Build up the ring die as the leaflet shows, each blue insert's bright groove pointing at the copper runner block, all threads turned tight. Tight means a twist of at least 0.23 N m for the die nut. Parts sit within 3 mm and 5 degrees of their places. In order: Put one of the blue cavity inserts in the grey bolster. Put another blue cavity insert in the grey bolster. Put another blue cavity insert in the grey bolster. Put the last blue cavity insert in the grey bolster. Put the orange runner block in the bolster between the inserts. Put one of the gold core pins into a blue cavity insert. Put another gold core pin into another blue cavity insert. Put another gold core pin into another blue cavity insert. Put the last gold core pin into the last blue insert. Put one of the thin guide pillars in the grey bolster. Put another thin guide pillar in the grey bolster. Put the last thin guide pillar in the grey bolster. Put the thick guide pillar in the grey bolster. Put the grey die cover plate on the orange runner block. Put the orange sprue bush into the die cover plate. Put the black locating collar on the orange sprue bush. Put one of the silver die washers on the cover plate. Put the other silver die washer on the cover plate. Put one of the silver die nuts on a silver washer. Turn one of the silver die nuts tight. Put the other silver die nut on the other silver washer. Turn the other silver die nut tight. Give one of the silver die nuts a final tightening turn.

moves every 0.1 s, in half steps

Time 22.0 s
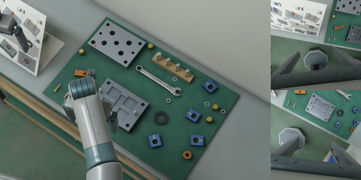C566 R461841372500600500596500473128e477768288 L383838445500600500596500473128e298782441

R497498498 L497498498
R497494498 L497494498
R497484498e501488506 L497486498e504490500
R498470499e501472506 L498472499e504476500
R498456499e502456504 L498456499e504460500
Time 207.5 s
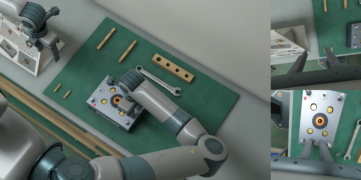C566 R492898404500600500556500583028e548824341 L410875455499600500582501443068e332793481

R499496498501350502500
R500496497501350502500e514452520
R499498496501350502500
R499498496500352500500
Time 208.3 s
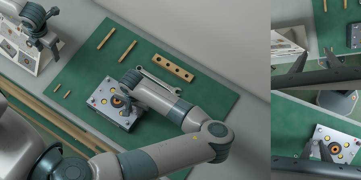C566 R492898404500600500408501540028e551810347 L410875455499600500582501443068e331793481

R500498497498372501500
R502498499498418501500
hold
R499498498501488502500
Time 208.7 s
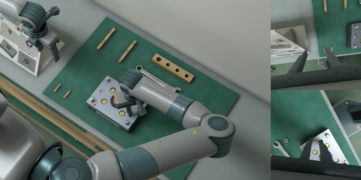C566 R492898404501600499403500475028e551805349 L410875455499600500582501443068e331793481

R499498498
hold
R500498497500500500480
hold
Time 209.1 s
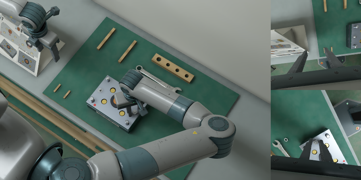C566 R492898404500600500404500473022e552805349 L410875455499600500582501443068e331793481

hold
hold
R497498497500506500500
R496498498500544500500
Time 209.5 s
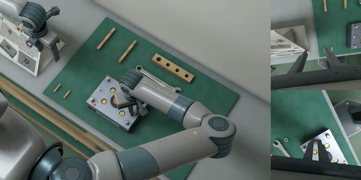C566 R492898404500600500404500473016e552805349 L411875455499600500582501443068e331793481

R496498498500590500500
R496498498500626500500e495530488
R496498498500640500500
R496498498500646500500
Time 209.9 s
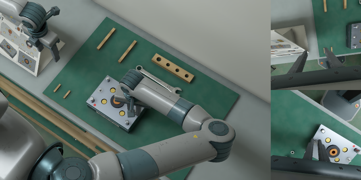C566 R492898404500600500406500533016e551810347 L411875455499600500582501443068e331793481

R496498498500648500500
R496498498500648500500
R496498498500648500500
R496498498500648500500
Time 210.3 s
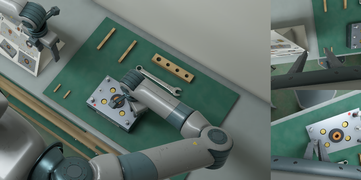C566 R492898404500600500463500593016e550817343 L411875455499600500582501443068e331793481

R496498498500648500500
R496498498500648500500
R496498498500648500500e487538487
R496498498500648500500
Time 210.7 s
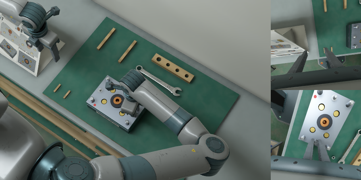C566 R492898404500600500546500589016e548824340 L411875455499600500582501443068e331793481

R496498498500648500500
R496498498500648500500
R496498498500648500500
R497498497500648500500
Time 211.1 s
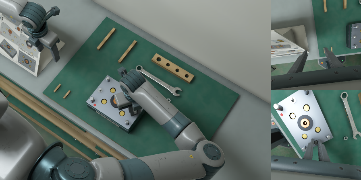C566 R492898404500600500597500523016e545831337 L411875455499600500582501443068e331793481

R497498497500648500500
R497498497500648500500
R497498497500648500500
R497498497500648500500e467548488
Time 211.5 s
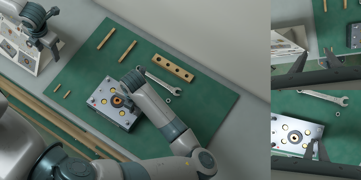C566 R492898404500600500581500441016e540840334 L411875455499600500582501443068e331793481

R497498497500648500500
R497498497500648500500
R497498497500642500500
R497498497500604500500
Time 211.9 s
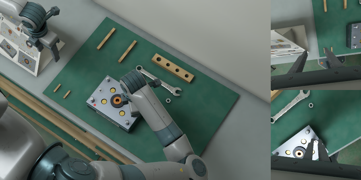C566 R492898404500600500510500400016e534849332 L411875455499600500582501443068e331793481

R497498497500558500500
hold
hold
hold
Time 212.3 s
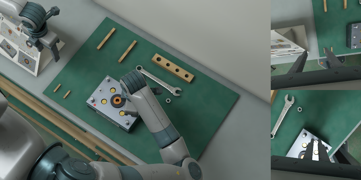C566 R492898404500600500485500401016e531852331 L411875455499600500582501443068e331793481

hold
R496498498500502500514e508492506
R497492497e516482510
R500470500e532458520
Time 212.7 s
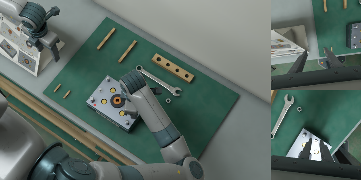C566 R492897404500600500484500401030e532850332 L410875455499600500582501443068e331793481

R508448504500494500500e550430529
R519434510500468500500e572388537
R529436513500438500500e576372536
R535446515500414500500e562388525
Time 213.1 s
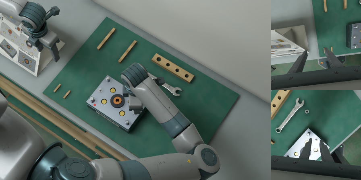C566 R495889406501600500499500400030e543835337 L410875455499600500582501443068e331793481

R540458517498404501500e543416514
R541470518498400501500e529438507
R542478520498398501500
R542486520500398500500
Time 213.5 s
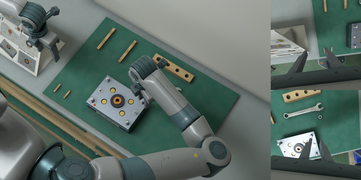C566 R502883409500600500560500420030e549823339 L410875455499600500582501443068e332793481

R541490521501398502500
R539494520501398502500
R539496520501398502500
R538500518500398500500
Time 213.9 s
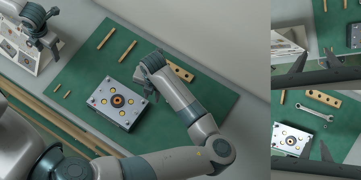C566 R508882412499600500592501461030e551817339 L411875455499600500582501443068e332793481

R539502520502398499500
R536506519502398499500
R535510518500398500500
R534516516500398500500
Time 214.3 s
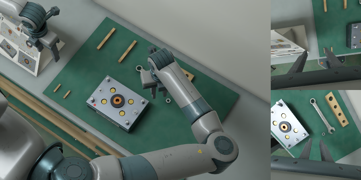C566 R516884416499600500596501527030e553813339 L411875455499600500582501443068e331793481

R534520516500398500500
R531526516502398499500
R529532513503398500500
R524538511503398500500
